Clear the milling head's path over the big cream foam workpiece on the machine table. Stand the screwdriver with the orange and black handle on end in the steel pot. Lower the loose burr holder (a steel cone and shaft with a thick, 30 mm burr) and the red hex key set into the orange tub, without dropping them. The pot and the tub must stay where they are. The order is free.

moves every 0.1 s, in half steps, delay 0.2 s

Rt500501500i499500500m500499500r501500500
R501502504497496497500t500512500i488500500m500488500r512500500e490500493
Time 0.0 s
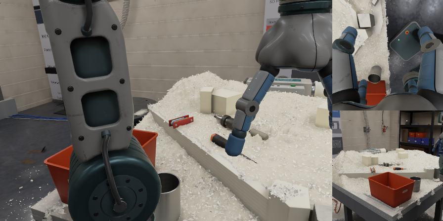C518 R540538328500600500405500469161t500407658i593500658m500593658r407500658e474482320

R501504516496490493500e476502484
R501506530496482487500t500511499i489500499m500489499r511500499e466504485
R501508544493476482500t500511499i490500499m500490499r510500499e463504497
R502510554490470479500t500512500i489500500m500489500r511500500
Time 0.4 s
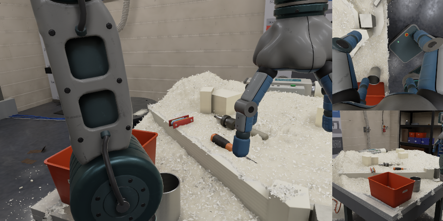C518 R541539330503600498407502464146t500418658i583500658m500583658r418500658e472482319

R502510557490468479500t500512500i488500500m500488500r512500500
R504512555492466483500t500513500i488500500m500488500r512500500
R505514559493466484500t500512500i488500500m500488500r512500500
R505516562493464487500t500512500i488500500m500488500r512500500
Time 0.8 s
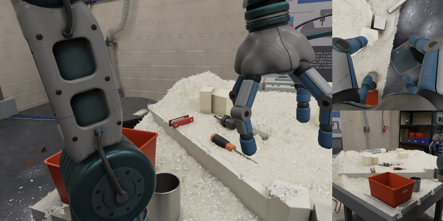C518 R542541340518598494417512445118t500433657i570500658m500570658r430500658e466482319

R506514564494462491500t500511500i488500500m500488500r512500500
R506514564496462493500t500505500i489500500m500489500r511500500
R506516564497460494500t500504500i495500500m500495500r505500500
R506516564497460494500t500501500i499500500m500499500r501500500
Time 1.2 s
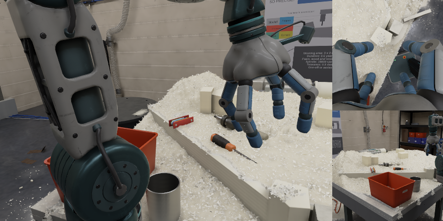C518 R543544353527596495436514425089t500448657i555500658m500555658r445500658e465482321

R506514564496462496500t500508499i490500498m500490498r510500498
R508516565496462496500t500501500i498500500m500498500r502500500
R508516565497460497500t500507499i489500498m500489498r511500498
R508516565497460497500t500497501i503500501m500503501r497500501
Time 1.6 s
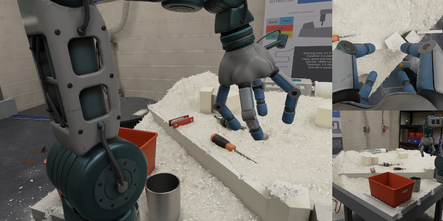C518 R545548367531595500460513409076t500453657i548500657m500548657r452500657e468482324

R509516564497462497500
R508516565494462497500i505500501m500505501r495500501
R508516565494462497500
R508516565497460497500
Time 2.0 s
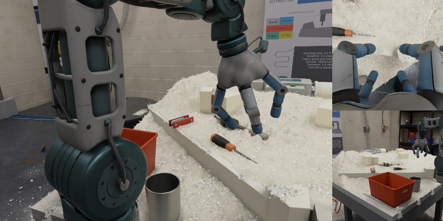C518 R546551381532595506487510401079t500451658i548500658m500548658r452500658e472482329

R508516565497460497500
R508516565496462496500
R508516565494462497500
R508516565496462496500
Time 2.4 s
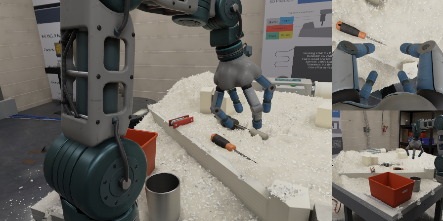C518 R548555395531594511516506401080t500450658i549500658m500549658r451500658e477483336

R509516564496462496500
R508516565496462496500
R506516567496460496500
R508516565494462494500
